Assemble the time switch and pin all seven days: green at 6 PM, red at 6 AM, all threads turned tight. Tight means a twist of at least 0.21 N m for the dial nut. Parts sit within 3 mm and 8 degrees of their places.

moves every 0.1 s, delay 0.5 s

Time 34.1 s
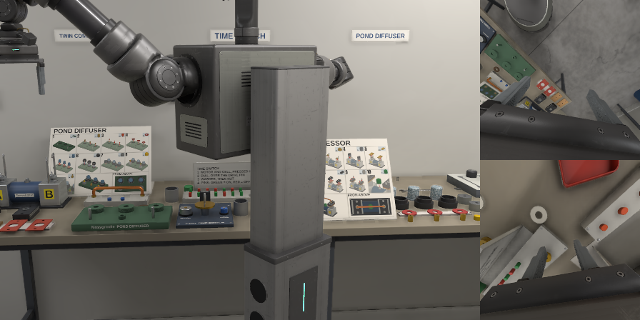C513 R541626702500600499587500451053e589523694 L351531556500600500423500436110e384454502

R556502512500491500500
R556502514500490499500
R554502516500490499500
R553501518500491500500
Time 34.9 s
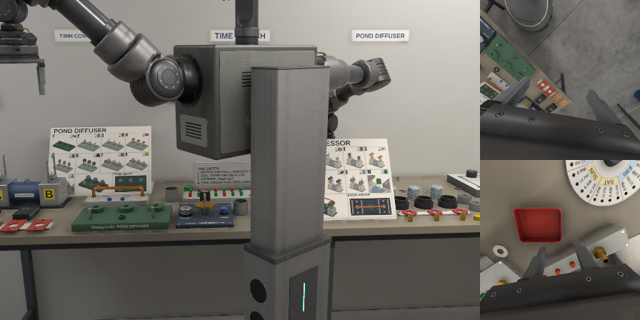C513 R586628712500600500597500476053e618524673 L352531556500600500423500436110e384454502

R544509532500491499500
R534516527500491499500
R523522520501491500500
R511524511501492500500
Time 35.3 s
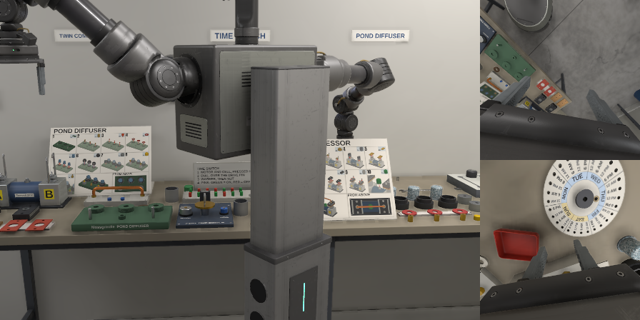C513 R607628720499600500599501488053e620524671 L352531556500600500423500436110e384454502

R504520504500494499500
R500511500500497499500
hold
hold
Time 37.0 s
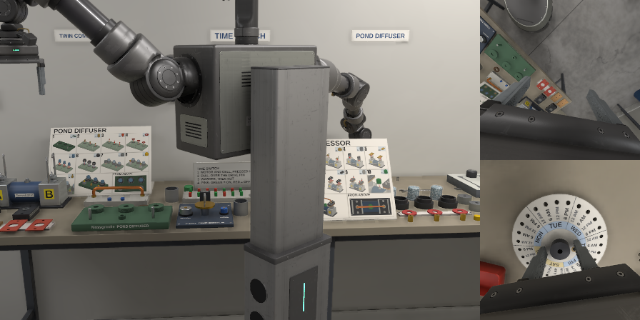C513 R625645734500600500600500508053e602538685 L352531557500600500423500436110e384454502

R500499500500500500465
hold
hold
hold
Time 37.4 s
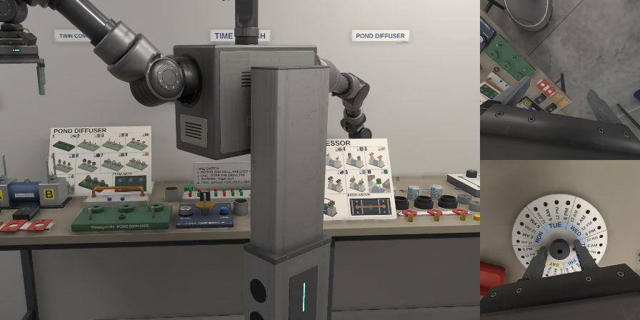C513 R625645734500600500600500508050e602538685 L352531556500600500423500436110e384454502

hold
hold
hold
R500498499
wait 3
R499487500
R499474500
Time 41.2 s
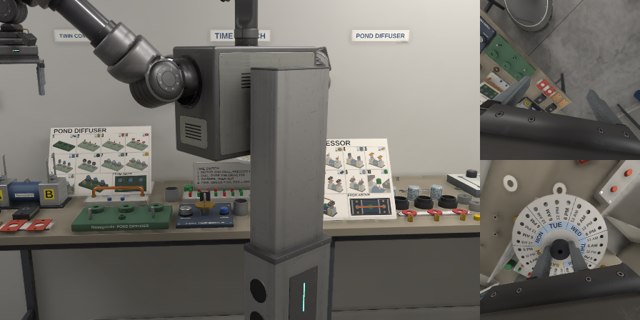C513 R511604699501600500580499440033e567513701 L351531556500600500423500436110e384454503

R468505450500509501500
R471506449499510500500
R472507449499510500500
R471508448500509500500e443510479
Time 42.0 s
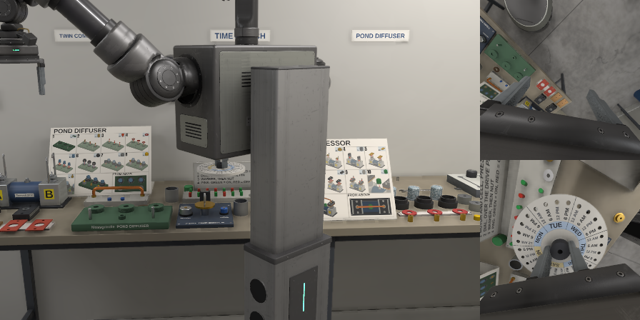C513 R478608666500600500562500422033e521514699 L352531556500600500423500436110e384454503

R499517495500505501500e495516496
R501510500500503500500e499508499
hold
hold
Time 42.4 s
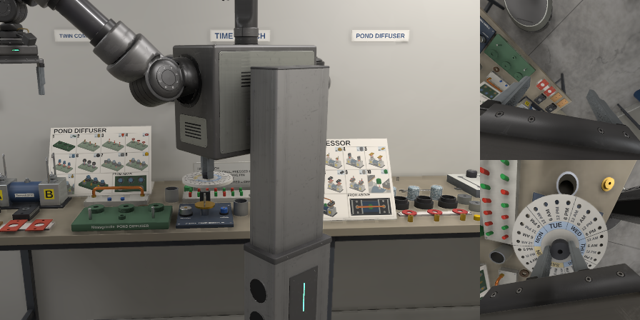C513 R467614644501600500550500413033e497521689 L351531556500600500423500436110e384454502

hold
hold
R500504500
R500508500
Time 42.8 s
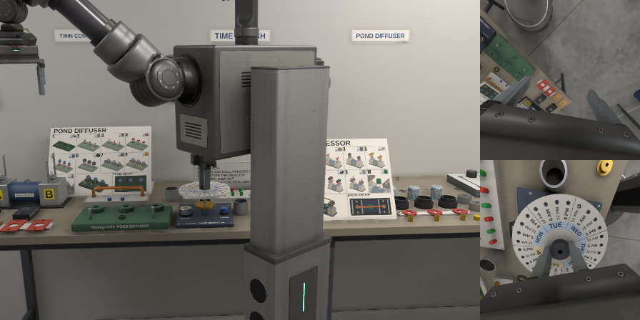C513 R466620642500600500544500410033e496526688 L352531557500600500423500436110e384454502

R500509500
R500507500
R500506500
R500506500
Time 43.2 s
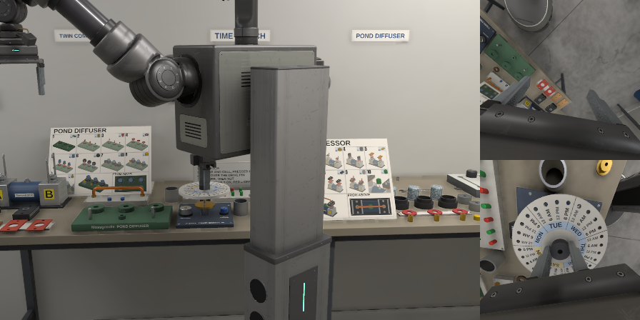C513 R466620642500600500544500410033e496525688 L351531556500600500423500436110e384454502

R500506500
R500507500
R500510500
R500512500
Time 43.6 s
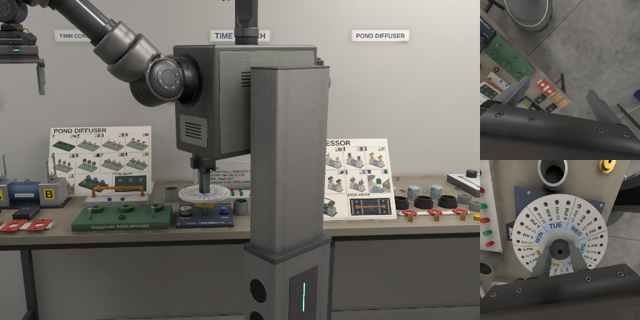C513 R466624642500600500544500410033e496528687 L351531556500600500423500436110e384454502

hold
hold
hold
R500505500
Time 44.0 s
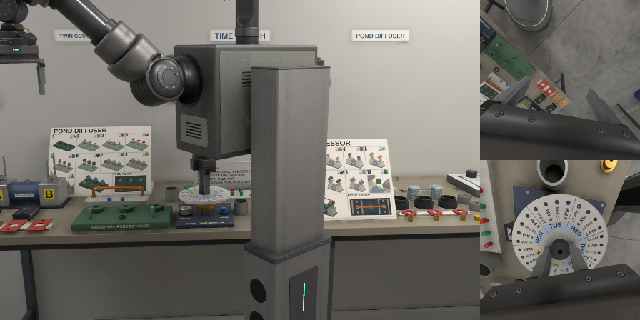C513 R466624642500600500544500410033e496529687 L352531556500600500423500436110e384454502

R500498500
R500497500
hold
hold
R500498499500499501500
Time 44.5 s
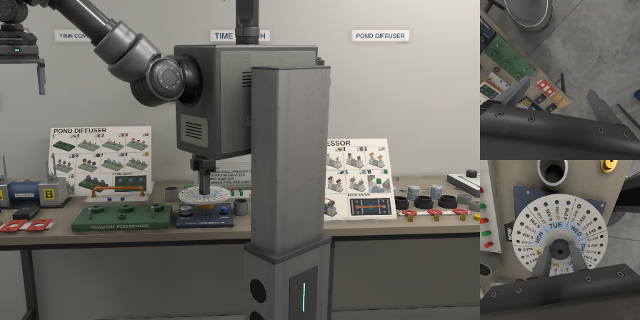C513 R466624642501600501544500410033e496529687 L352531556500600500423500436110e384454502

hold
R500499500500500500500
hold
R501500500
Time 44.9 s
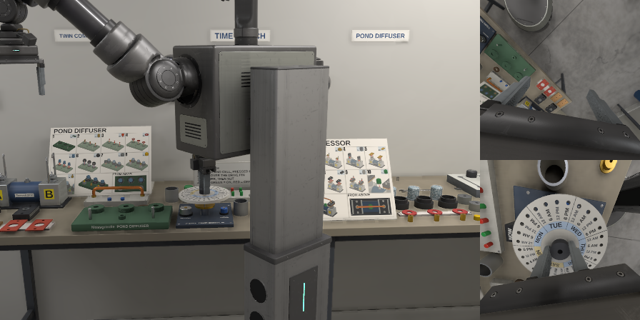C513 R466624642501600500544500410033e496529687 L351531557500600500423500436110e384454503

R501501500
R501503500
R500505500
R500506500
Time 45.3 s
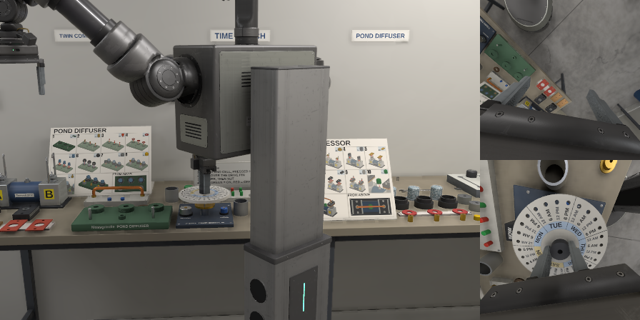C513 R466624642500600500544500410033e496529687 L351531556500600500423500436110e384454502

R500505500
R500505500
R501504500
hold
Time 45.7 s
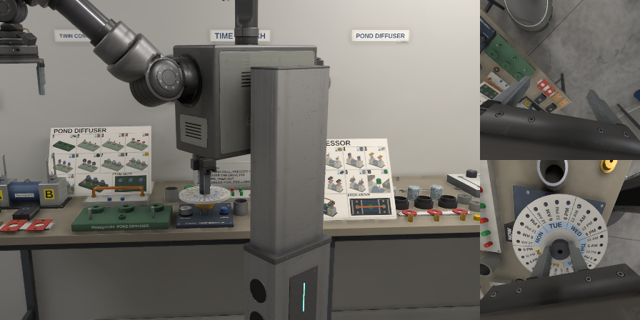C513 R466625642500600500544500410033e496529687 L351531556500600500423500436110e384454502

hold
hold
hold
hold
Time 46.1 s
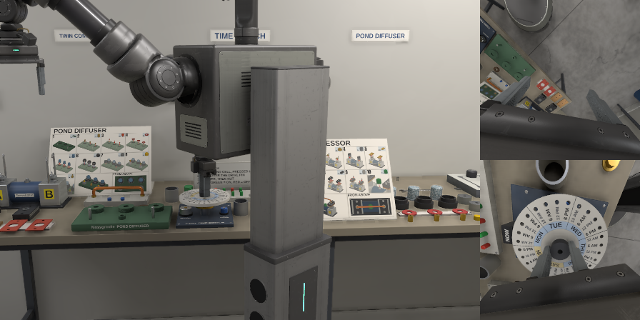C513 R466627642500600500544500410033e496532687 L351531556500600500423500436110e384454502

R500500500
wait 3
R500501500
R500504500
R500506500
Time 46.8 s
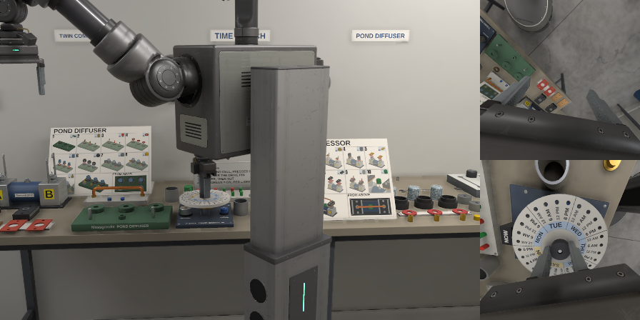C513 R466628642500600500544500410033e496532687 L351531556500600500423500436110e384454502

R500505500
hold
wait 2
R500502499
R500504500
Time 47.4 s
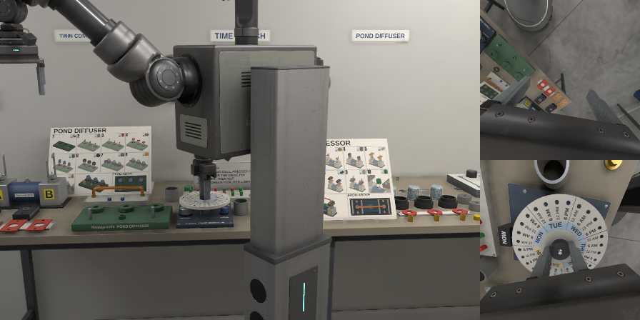C513 R466630642500600500544500410033e496534687 L351531556500600500423500436110e384454502

R500504500
R500503500
hold
hold
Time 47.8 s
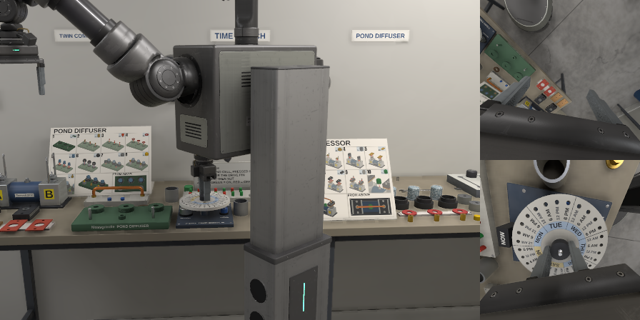C513 R466630642500600500544500410033e497534687 L351531556500600500423500436110e384454502

R500501500500500500513
hold
hold
hold
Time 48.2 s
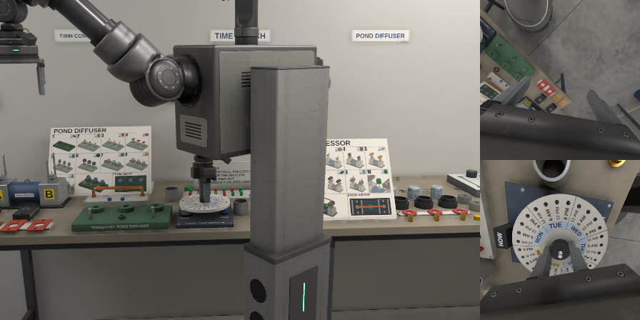C513 R466632642500600500544500410033e497536687 L351531556500600500423500436110e384454502

R501498500
R501488500
R503479503e501480504
R513479515
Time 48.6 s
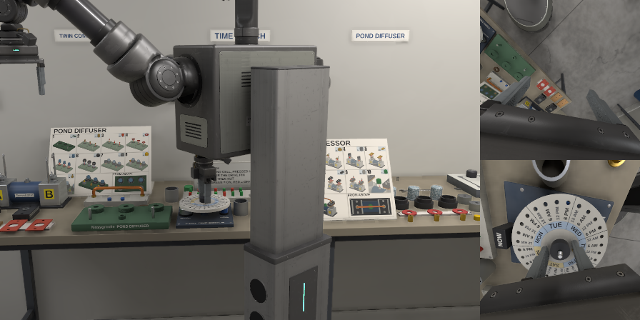C513 R466632642500600500544500410046e497536687 L351531556500600500423500436110e384454502

R524486528500500500496
R531494535
R533500537
R534504538
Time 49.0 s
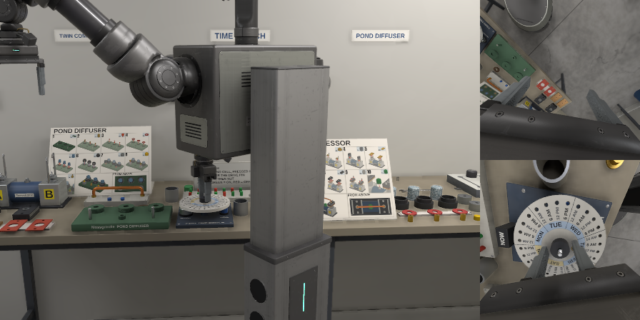C513 R466629642500600500544500410046e497535687 L351531556500600500423500436110e384454502

R533505537e548498515
R532506536e545497511
R532506536
R533507537
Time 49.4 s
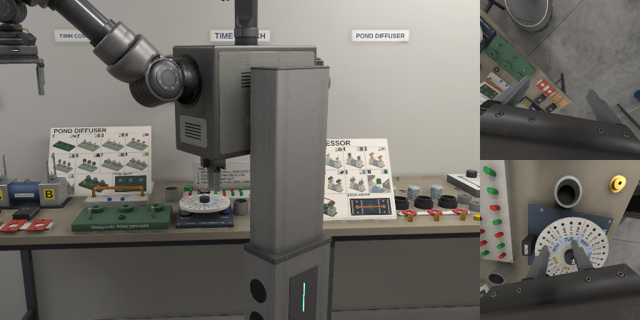C513 R475624653500600500544500410042e508528694 L351531556500600500423500436110e384454502

R533508537
R532511536500499500500
R530514534
R526519529e529504499
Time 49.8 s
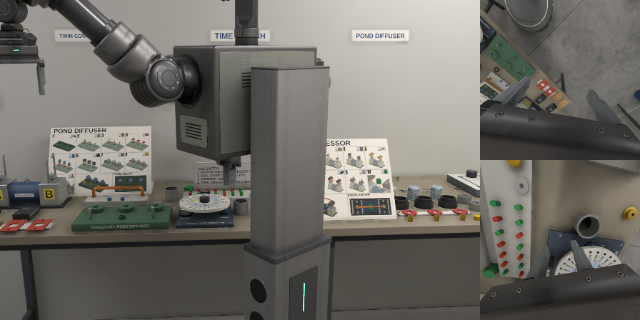C513 R489627668500600500544500410042e528527701 L351531556500600500423500436110e384454503

R521522523
R513521515
R506516508
R502510502
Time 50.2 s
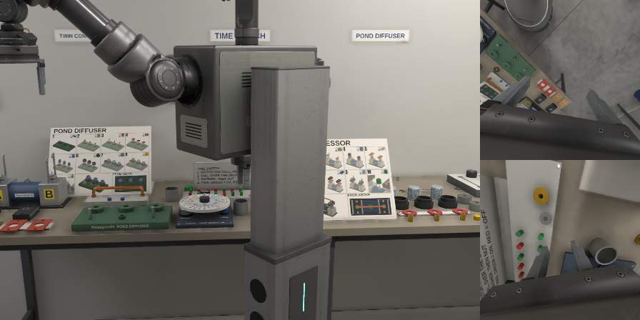C513 R502630684500600499545500411042e547528703 L352531556500600500423500436110e384454502

hold
hold
hold
hold
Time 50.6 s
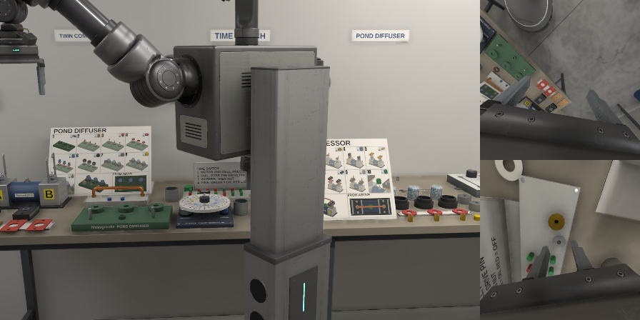C513 R509640692500600499545499411042e556532702 L352531556500600500423500436110e384454502

R500504501
R500507501
R500508500
R500505499
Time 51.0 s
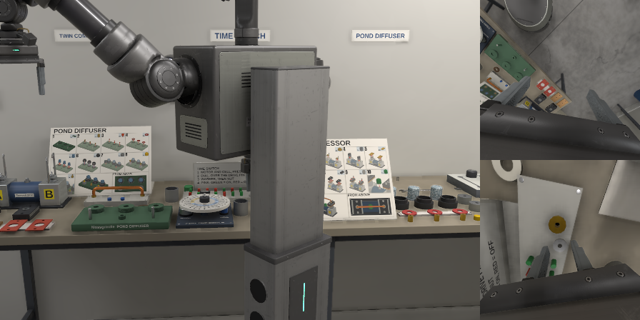C513 R509640692500600500545500411042e556532702 L351531556500600500423500436110e384454503

R500503500501500500500
hold
hold
R500500500500500500460
R500500500500500500460
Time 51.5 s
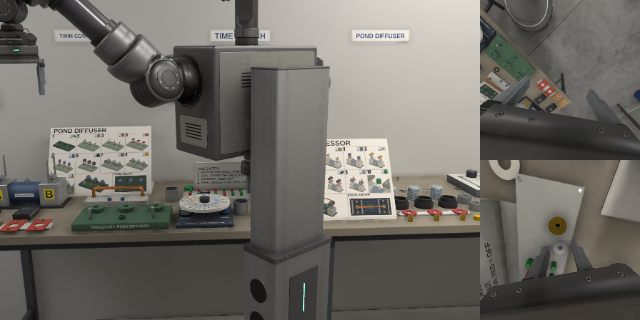C513 R509643692500600500545500411042e556534702 L352531556500600500423500436110e384454503

R500499500500500500460
R501499500500500500472
hold
R500500500
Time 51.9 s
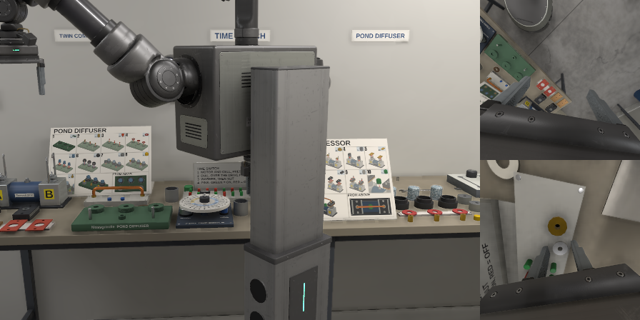C513 R509643692500600500545500411042e555535702 L352531556500600500423500436110e384454503

hold
hold
hold
hold
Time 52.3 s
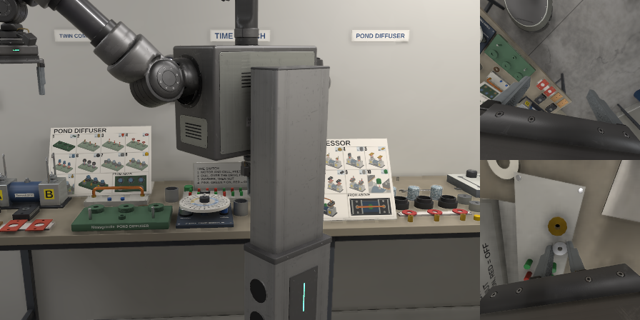C513 R509643692500600500545500411027e556534702 L351531556500600500423500436110e384454503

hold
R500489499
R497477496
R488470486
R478472474
R469476465e462489502
R464480461e452491500
R462484458e446494497
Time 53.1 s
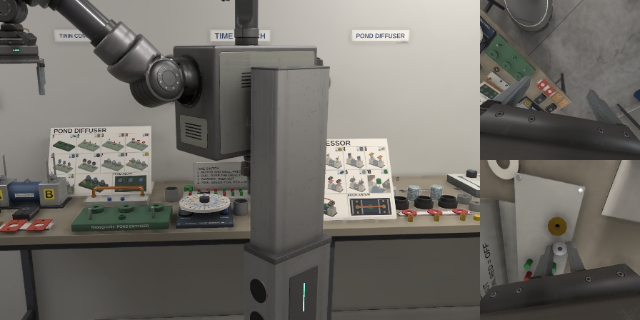C513 R509642692500600500545500411027e556534702 L352531556500600500423500436110e384454503

R462487457e444496494
R462488457
R462488456
R462490456
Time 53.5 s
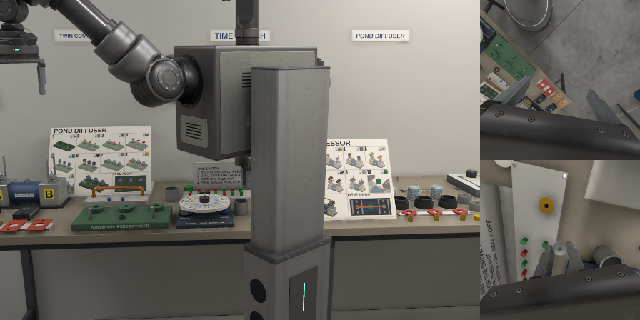C513 R500630681500600501545501411027e544527703 L352531556500600500423500436110e384454502

R463492457
R466495461
R472499468e460501479
R481504479e473503484
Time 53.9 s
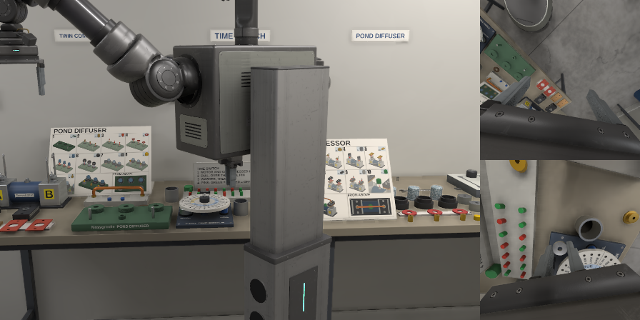C513 R486625666500600501545500411027e526526701 L351531556500600500423500436110e384454503

R489507488
R496506495
hold
R500500500
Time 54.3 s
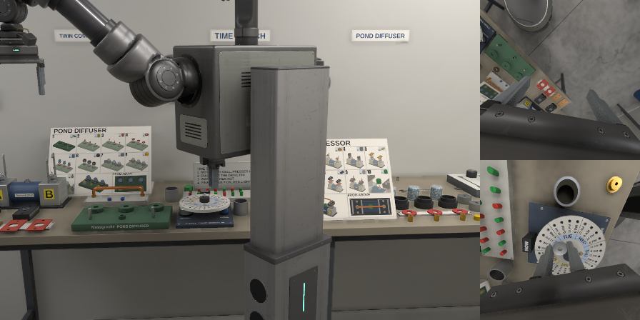C513 R472621649500600500545500411027e504526692 L351531556500600500423500436110e384454503

hold
hold
R500504500
R501508500
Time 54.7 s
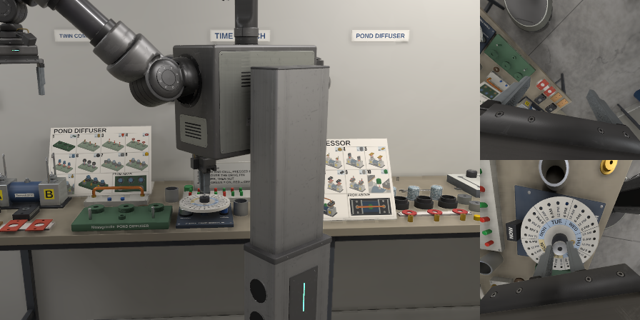C513 R466624642500600500545500411027e496528687 L351531556500600500423500436110e384454502

R501509500
R500507500
R500505500
R500504500
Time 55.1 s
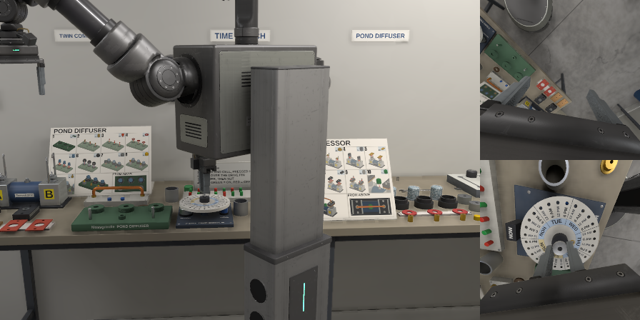C513 R466624642500600500545500411027e496528687 L351531556500600500423500436110e384454502

R500504500
R500503500
hold
hold
